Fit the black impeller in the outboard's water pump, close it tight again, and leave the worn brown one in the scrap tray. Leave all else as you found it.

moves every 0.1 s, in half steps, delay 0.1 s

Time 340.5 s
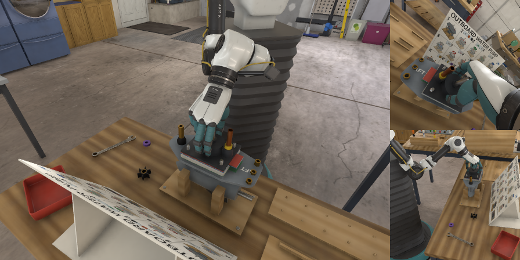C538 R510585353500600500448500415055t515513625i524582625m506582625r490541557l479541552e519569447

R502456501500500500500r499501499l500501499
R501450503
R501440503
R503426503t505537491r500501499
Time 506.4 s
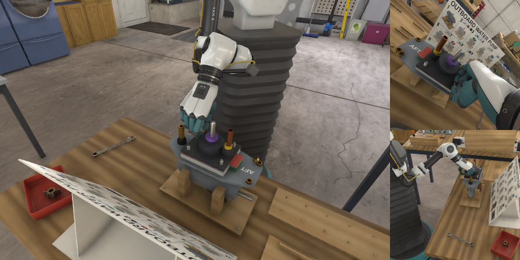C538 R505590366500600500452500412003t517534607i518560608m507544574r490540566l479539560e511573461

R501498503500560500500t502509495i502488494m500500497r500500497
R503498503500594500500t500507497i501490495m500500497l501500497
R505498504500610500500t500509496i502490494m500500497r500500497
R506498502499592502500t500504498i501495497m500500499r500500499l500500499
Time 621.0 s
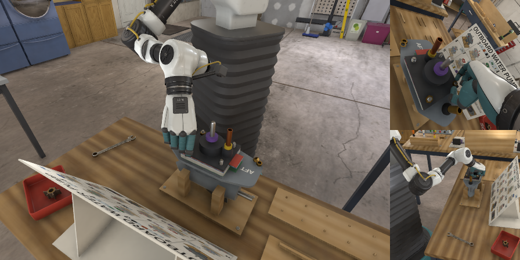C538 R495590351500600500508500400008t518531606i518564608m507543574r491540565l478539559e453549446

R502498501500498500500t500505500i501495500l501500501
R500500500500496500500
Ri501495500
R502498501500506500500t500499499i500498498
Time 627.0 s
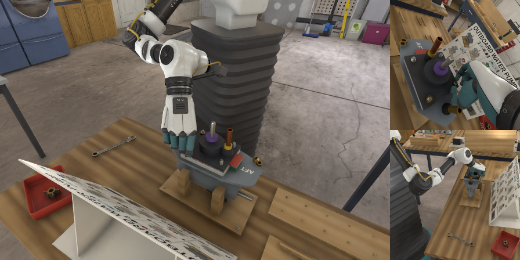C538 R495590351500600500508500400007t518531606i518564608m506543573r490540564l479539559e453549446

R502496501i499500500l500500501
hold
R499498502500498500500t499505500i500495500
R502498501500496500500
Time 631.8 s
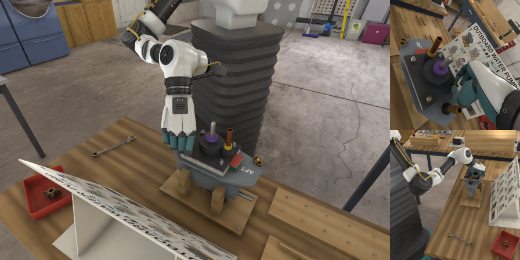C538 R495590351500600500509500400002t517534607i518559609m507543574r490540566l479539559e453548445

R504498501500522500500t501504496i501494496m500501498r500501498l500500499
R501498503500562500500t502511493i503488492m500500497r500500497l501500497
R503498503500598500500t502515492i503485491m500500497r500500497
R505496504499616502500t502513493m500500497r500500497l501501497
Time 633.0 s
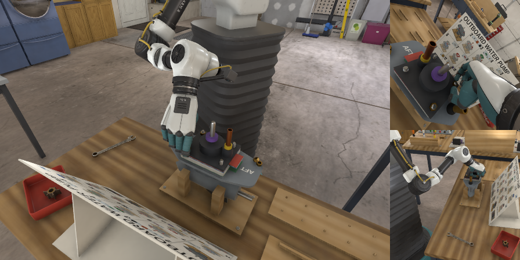C538 R494591351499600500500500400007t517531605i519562608m507543573r490540565l479540558e456552446

Rt500500501i499501500
R506496500
hold
Rr500500501l500500501
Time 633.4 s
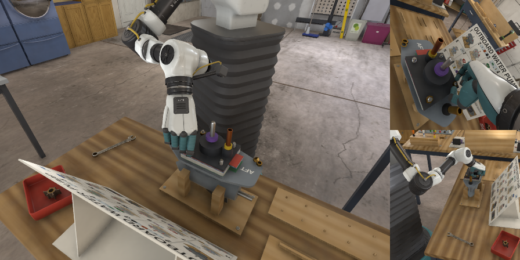C538 R495590351500600500508500400008t517531606i518563608m507543574r490540565l478540559e453549446

Rm500500501
R497498501
hold
R500498500
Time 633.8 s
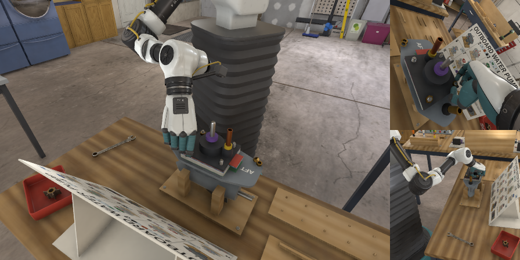C538 R495590351500600500508500400008t517531606i518563608m507543574r490540566l478539560e453548446

R502498501
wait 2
R502498501500498500500t500505500i500495500
R502498501500496500500
Ri500495500
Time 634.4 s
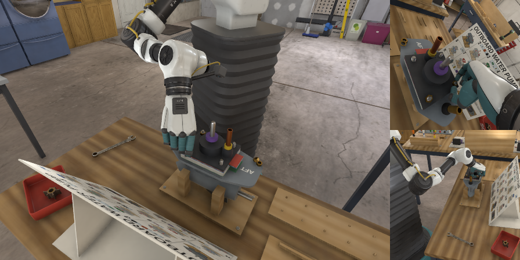C538 R495591351500600500509500400003t517534606i518561608m507543574r490540566l478539560e452548446

R502496501500506500500t500500499i500497498
R502498501500542500500t501506496i502492495m500500497r500500498l501500498
R503498503499582502500t502511493i503487492r500500497
R505498504499608502500t502513493i503487493m500500497r500500497l501500497
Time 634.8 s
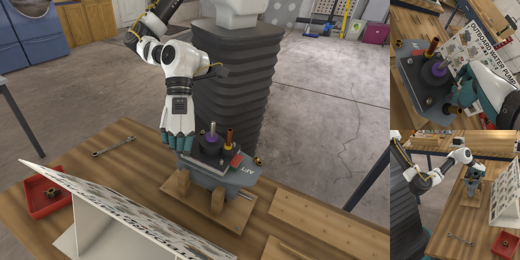C538 R494591351500600500486500401001t517535605i519558607m507543572r490540564l479540558e460555446

R509494505499610502500t501509495i501491495m500500498
R509494503500576500500t501502499i498497498m500500501r500500501l500500501
R510494501499530502500t502497501i496502501r500500502
R505494498499468502500t502495501i499504500
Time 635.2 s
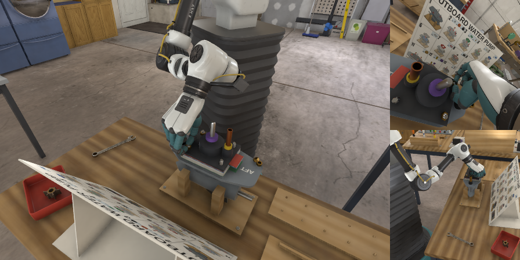C538 R494591352500600500439500421001t515535605i520559607m507543572r490540564l479539558e481566444

R501496496499420502500
R499498497500392500500t501498500
R500498500500390500500t500504501i499496501m500500502r500500501l500500501
R503496503499422497500i499497501
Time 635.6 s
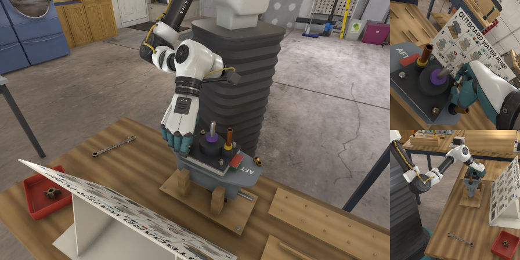C538 R494591351499600500493500400005t517532606i519561607m507543573r490540565l479540559e459554446

R504496501499460497500i500496501
R506496502501490498500t500499499i500499499
R506496502500508500500t501504497i501493497m500500499r500500499l500500499
R504496501500544500500t502510494i502489493m500500497r500500497l500500497
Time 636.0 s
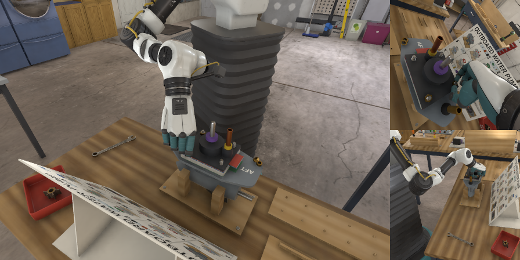C538 R495591351500600500508500400002t517534606i518559608m507543574r490540566l478539559e453548446

R501498503500580500500t502514492i503486491l501500497
R502498505500608500500t502513493m500500497r500500497
R503496503499610502500t501511495i502489494l501500499
R506496502499578502500t500503499i500496499m500500501r500500501l499500500
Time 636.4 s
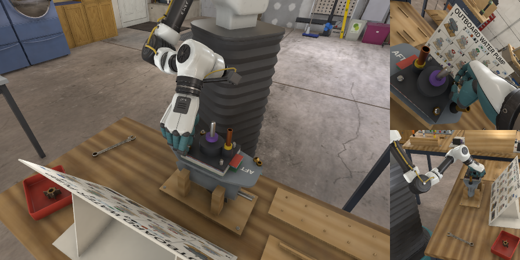C538 R495591351501600500452500412000t518536605i519558607m507543570r490540562l479540556e475564445

R504496501499532502500t500498500i500501500l499500501
R500498500499468502500t501496501i500503500
R498498499500420500500t501496501i500503499
R498496499500392500500
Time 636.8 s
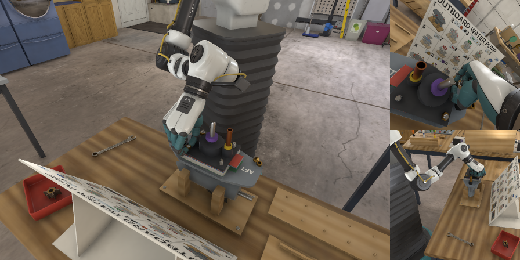C538 R495591351500600500458500409005t518532606i518561608m507543572r490540564l478540557e473563445

R500494500500392500500t499504500i500495500m499500503r500500503l501500503
R504494501500424500500i500496501
R506496502500460500500t500505500i501496501
R508498503501490498500t501501499i501497498m500501500
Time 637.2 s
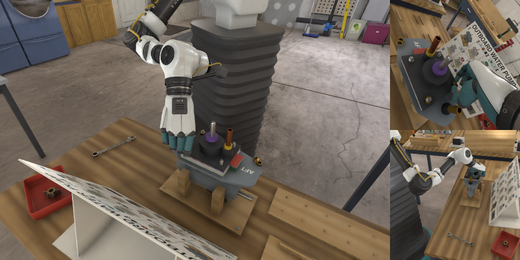C538 R494591351499600500509500400002t517534607i518560609m506543574r490540566l479539560e453548446

R506498502501506498500t502507496i502491494m500500497r500500497l500500498
R504498501498544499500t502512492i502486490
R503498503498582499500t502513492i502485490m500500497r500500497l501500497
R505496504500608500500t502514493i500485492m500500497r500500497
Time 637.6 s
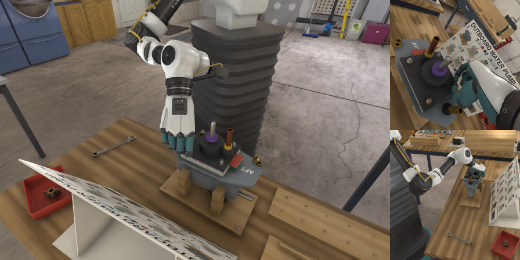C538 R494591351500600500486500401000t516536605i524557606m506543571r490540564l479540557e461556447

R505494504499610502500t503510495i497488493r500500498
R505494504501578503500t502503499i499497499m500500501r500500501l500500501
R503496503499532502500t501499500i502501500
R500496500500470500500t500497500i502503500m500500502
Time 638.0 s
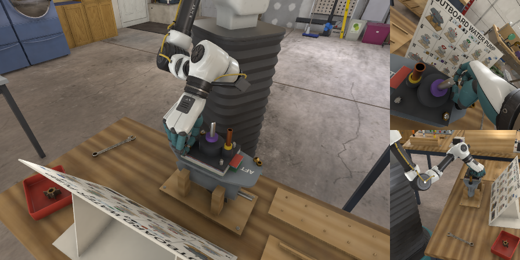C538 R495591351500600500440500420001t516535606i523558608m506543571r491540563l479540557e481566444

R498498499499422502500t500497500i501503499
R498496499499392502500i501502499
R500496500500392500500t502500500i498500500m500500503r500500502l500499502
R504494501501424498500t502500500i495497501
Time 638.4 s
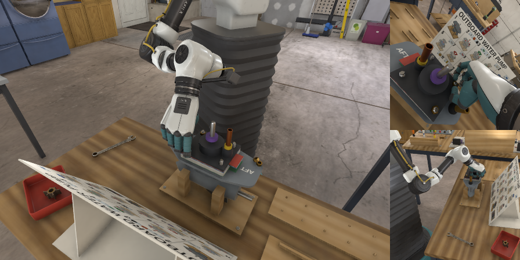C538 R494591351499600500484500401005t516532606i524561607m506543572r491540564l479539558e465559446

R504496499501460498500
Rt501502499i497499499
R504498501500506500500t501507497i500495496m500500498r499501498l500501498
R501498503500544500500t501512495i501491494m500500497r500500497l501500497
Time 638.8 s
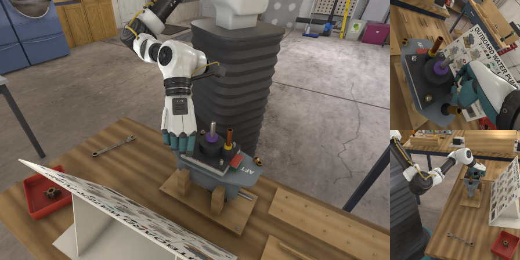C538 R495591351500600500509500400003t518534605i518560607m506543574r490540565l479539559e452548446

R501498503498582499500t501514493i502488493m500500497r500500497l501500497
R503498503500608500500m500500497r500500497l501501497
R505498504499610502500t502511495i502491495l500500499
R504498501501578503500t501503499i501497499m500500501r500500501l500500501
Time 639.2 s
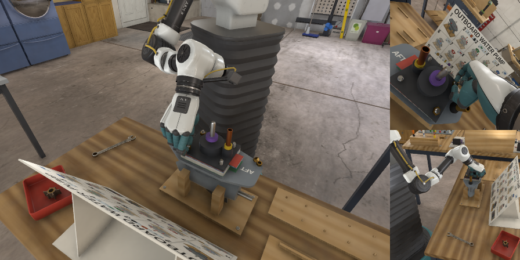C538 R495591351501600500460500408001t517535605i518559607m506543570r490540561l479540555e468560446

R504498501499532502500t500498500i500501500
R501498498500468500500t500496502i499502500
R498498499500420500500t500497501
R498496499500392500500i500501500
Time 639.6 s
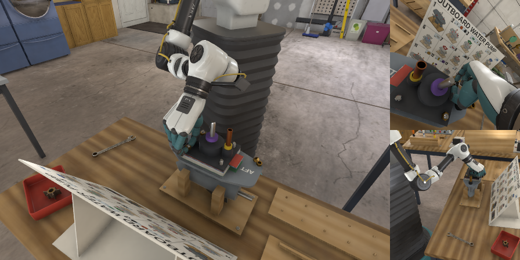C538 R495591351500600500458500409005t517532607i518561607m506543571r490540563l479539557e473563445

R501496503500392500500t500500499
R504494501500426500500
Ri500501500m500500501r500500501l500500501
hold
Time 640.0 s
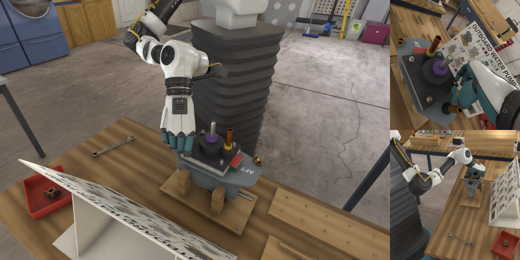C538 R494591351499600500507500400006t517532606i518562607m506543572r490540563l479539557e454550446

hold
Rt500499500m500500501r500500501l500500501
Ri499501500r500500502
Rt500504501i500496501m500500502l500500502
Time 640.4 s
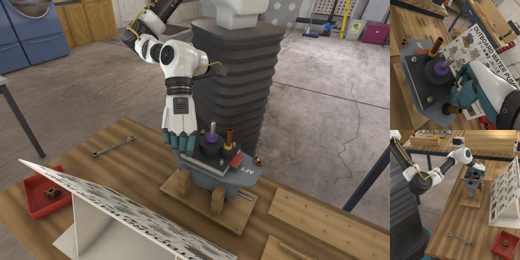C538 R495591351500600500508500400007t517531606i518563607m506543573r490540565l479539558e453548446

R502498501500498500500
R502498501500496500500i500495500
Rt500498499i500499499
R502498501500506500500t501504497i501494497m500500499r500501499l500500499
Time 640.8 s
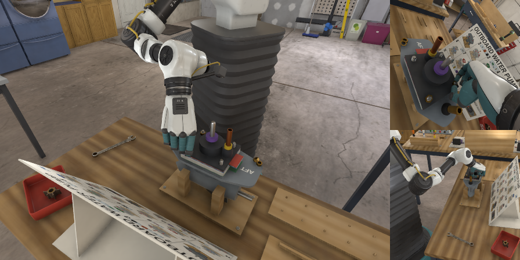C538 R495591351500600500510500400003t517534607i518560608m506543574r490540566l479539560e452548446

R501498503500542500500t501510494i502489493m500500497r500500497l501500497
R501498503500582500500t501510495i502489494
R503496503500608500500m500500497r500500497l501501497
R505496504499610502500t501507496i502492496l500500499
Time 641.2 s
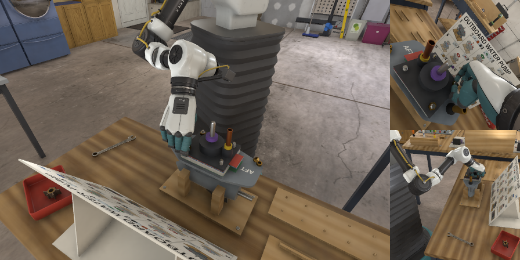C538 R494591351501600500468500405000t518535605i518558607m506543571r491540563l479540557e468560446

R505496504499576502500t500503499i500497499m500500501r500500501
R504496501499530502500t500499500i500501500l500500502
R500496500499468502500t500496501i499503499
R498498499499418502500l500500501
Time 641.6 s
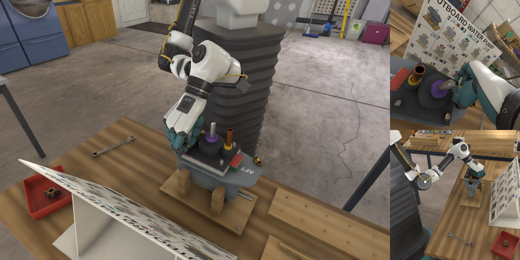C538 R495591351500600500444500417003t517534606i518560607m506543572r491540563l479540558e479565444

R498496499500390500500
R500496500500390500500t500504500i500496501m500501502r499500503l500499502
R504494501501422498500i500496501
R506496502501462498500t500504500i500496501m500500502
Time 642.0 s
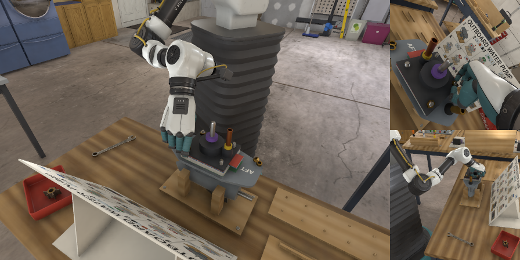C538 R494591351499600500505500400003t517534606i518560608m506544573r490540566l479539559e454550446

Rt501501499i501497498r500501500
R506498500500506500500t501507496i502492494m500500498r500500497l501501498
R504498501498542499500t502512493i503486491m500500497
R503496503498582499500t502513493m500500497r500500497l501500497
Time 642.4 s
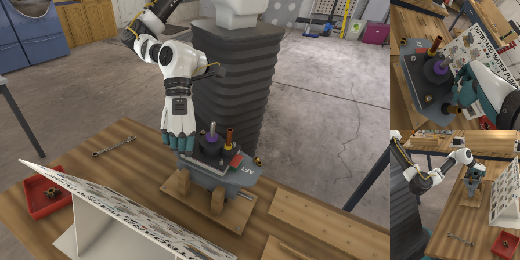C538 R494591351500600500501500400000t517536605i519558607m506543572r490540564l479539558e455551446

R507496505498608499500t503513493i503487493m500500497r500500497l501500497
R509494503499610502500t503509496i502491496r500500498l500500498
R512494502499576502500t501502499i500498499m500500501r500500501l500500501
R511494499499530502500t501498500i500502500
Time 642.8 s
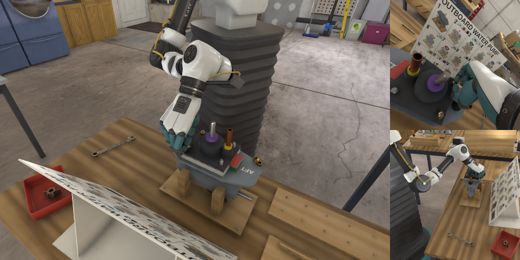C538 R494591352500600500441500419000t515537605i519557607m506543570r490540562l479539556e479565444

R506496496500468500500t501496500i500503499
R504496495500420500500t501496501i500502499
R501496496499392502500
R503496499500392500500t503502500i500499501m500500503r500500503l500500502
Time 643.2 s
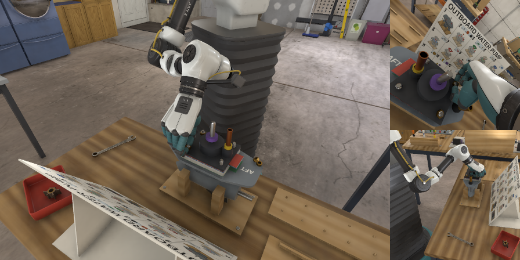C538 R495591351500600500467500406004t516533606i518561606m507543571r490540563l479539557e472563446

R502496501500424500500t503509496i501494498m500500501r500501500l500500501
R502496501501462498500t503514493i502489495m500500497r500501498l500501498
R504496501500490500500t501514492i502488493m500500497r500500497l501500497
R504496499500506500500t500510495i501491495m500500497r500500497l501501498
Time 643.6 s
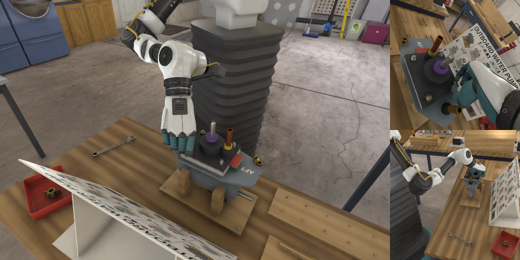C538 R494591351500600500510500401001t518536605i518560607m507543570r490541562l479540556e452548446

R504496501500544500500t500505498i501495498m500500497r500500497l501501498
R504496501500582500500t500506497i501493497m500500497l500500498
R503496503500608500500t501508496i502492496m500500497r500500497l500500498
R503496503499610502500t501507496i502493496
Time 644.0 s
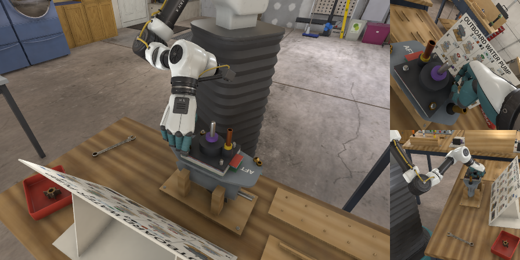C538 R495591351500600500469500405001t517536606i518559607m507543566r490540559l479540554e468560446

R503496503499578502500t500502499i500498499m500500501r500501500l500501500
R504496501499532502500t500499500i499501500r500500502l500500501
R500498500500470500500t501496502i499503500
R498498499502420501500t501497501
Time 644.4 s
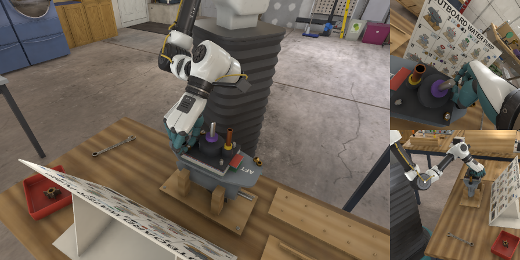C538 R495591351500600499445500417003t517534606i518561607m507543567r490540560l478540554e479565444

R496498499502392501500
R500496500500392500500t500506499i501495500m500500507r500500506l501499505
R504496501498424499500t500501499i501495500
R506496502499460497500i501495500
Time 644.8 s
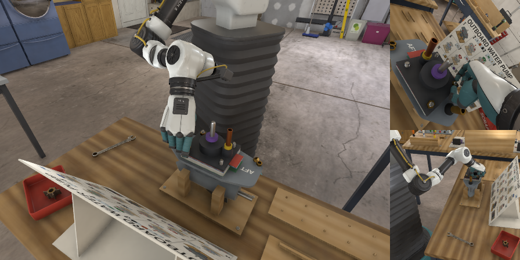C538 R494591351499600500500500400003t518534607i518560608m507543571r490540564l479540557e459554446

R506496500501488498500t500502498i500497498r500500501
R506496502500506500500t501509496i501492495m500500498r500500497l500500498
R503496503500544500500t502514493i503487492m500500497
R503496503500582500500t502515493i503487492m500500497r500500497l501500497
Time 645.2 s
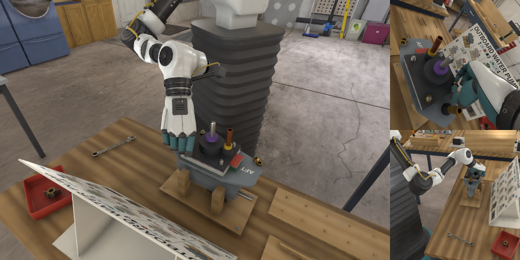C538 R494591351500600500502500400001t517535606i520559608m507543572r490540564l479539558e455551446

R503496503500610500500i501486492m500500497r500500497
R505496504499610502500t502511495i497489493
R504496501499578502500t502503498i499497498m500500501r500500501l500500501
R502496501499532502500t501498500i502500500
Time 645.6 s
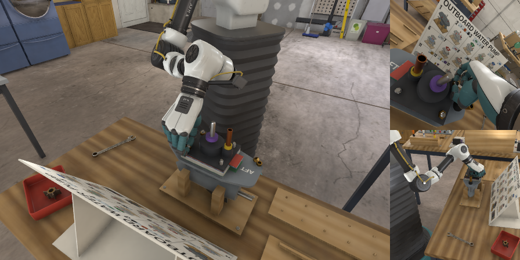C538 R495591352500600500442500419000t516536606i523558607m507543570r491540562l479539556e480565444

R498496499500470500500t501496500i501503500l499500501
R498496499500420500500i501503500
R498498499499392502500t501498500
R502498501500392500500t501499500i499502500m500500501r500500501l500500501
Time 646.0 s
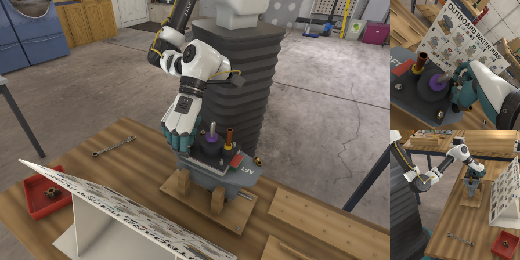C538 R494591351500600500476500403005t517532606i524561607m507543571r491540563l478539557e465559446

R504496501500426500500
Ri498502500
Ri498501500m500500501r500500501l501500501
Rt500499500i497501500m500500502r500500502
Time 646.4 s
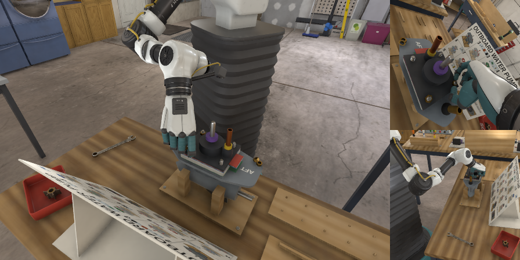C538 R495591351500600500508500400007t517532606i522563607m507543572r491540564l478539558e453549446

Ri497501500l500500501
Rl500500501
R502498501500498500500t500505500i499496500
R502498501500496500500
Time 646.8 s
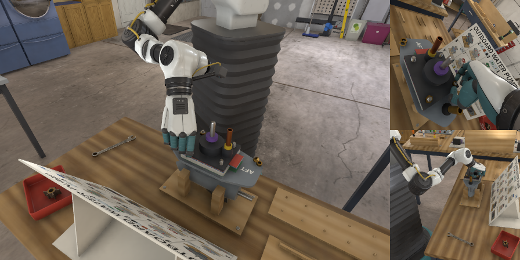C538 R495591351500600500508500400006t517532606i519563607m507543574r491540566l479539559e453549446

R502498501500496500500i500496500
Rt500500499
R502498501500508500500t501505496i501493496m500500498r499500498l500500498
R502498501500542500500t501511494i502488493m500500497r500500497
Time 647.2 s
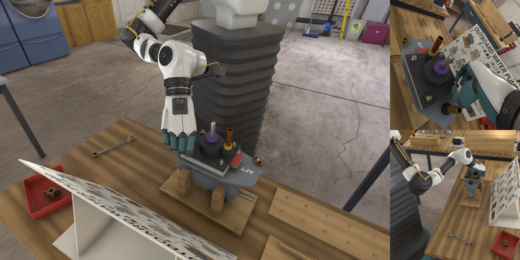C538 R494591351500600500508500400002t518534605i518560607m507543574r490540566l479539559e452548446

R503498503500580500500m500500497r500500497l501500497
R503496503500608500500t501509496i502492495m500500497r500500497
R505496504500610500500t501507497i501493497
R506496502499578502500t500502499i500498499m500500501r500500501l500500501
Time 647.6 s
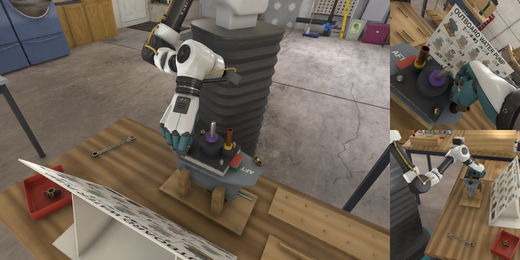C538 R494591352501600500451500413001t517535605i519559607m507543570r490540562l479539556e475564445

R504498501501530503500t500499500i499501500
R500498500501468503500t501496500i500503499
R498498499500420500500l500500501
R498496499500392500500t500498500
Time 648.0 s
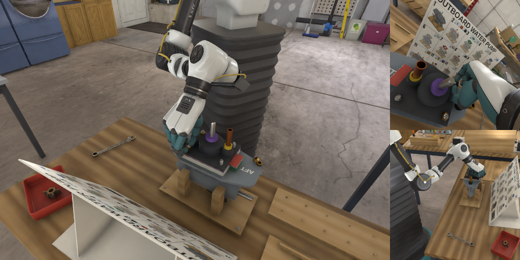C538 R495591351499600500458500409006t518532605i518561607m507543571r490540563l479539557e473563445

R502496501500390500500t500501501i500497501m499500503r500500503l500500502
R504496501500422500500t500499501
R506496502499460497500t500499501i500496501
R506496502501490498500t500502499i500499499
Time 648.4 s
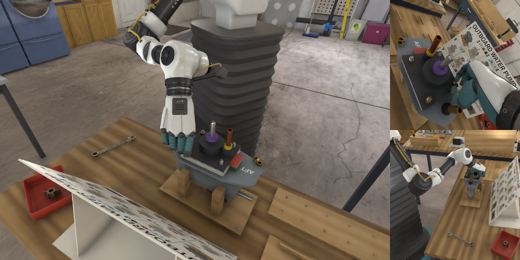C538 R494591351499600500509500400006t517531606i518560608m506543574r490540566l479539559e453548446

R506496502500506500500t501508497i501495496m500500498r500500498l500500498
R504498501500544500500t501513494i502490493m500500497r500500497
R501498503500582500500t502513493i503487492m500500497l501500497
R502498505500608500500t501511495i502489494m500500497r500500497
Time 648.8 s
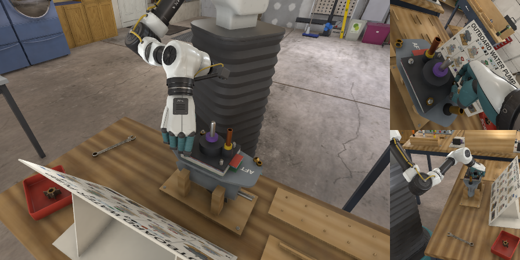C538 R494591351500600500486500401002t518535605i519560607m506543571r491540564l479539557e461556446

R505498504500610500500t501509496i501491496
R506498502499578502500t500503498i499496498m500500501r500500501l500500501
R504498501499532502500t500498500i500501499
R500498500499468502500t500496502i500502500l499500501
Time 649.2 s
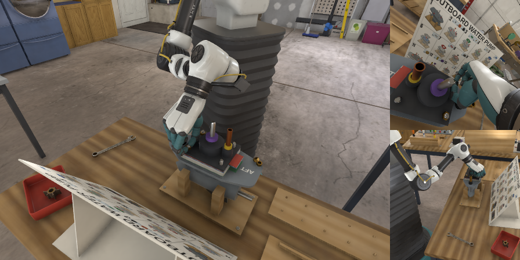C538 R495591352500600500439500421002t518535605i519560607m506543571r491540563l479539557e481566444

R498496499500420500500t500497502
R496496499500392500500t500499500i500501500
R500496500500392500500t500504500i500496501m500500503r499500502l501500502
R504496501500424500500t500502500
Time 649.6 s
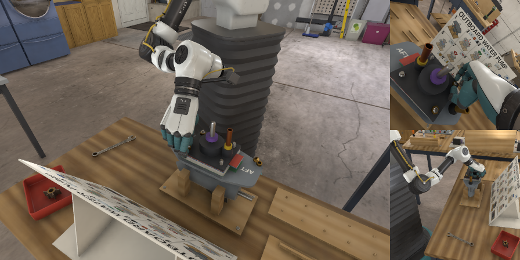C538 R494591351499600500493500400004t518533606i519561607m506543572r490540564l478539558e458554446

R506494500500462500500t499500500i500496500
Rt500504498i500496497m500501500r500501500
R506498502500506500500t501511494i502490493m500500497r500500497l500500498
R503498503498542499500t502515492i503486491
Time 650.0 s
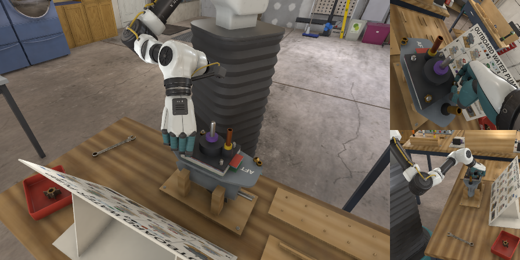C538 R494591351499600500510500400003t517534606i518559608m506543573r490540565l479539559e453548446

R503496503498582499500i503487492m500500497r500500497l501500497
R505496504498608499500t502514493i502487493m500500497r500500497
R509494503500610500500t503509496i502491496r500500498
R512494502500578500500t501502499i498497499m500500501r500500501l500500501
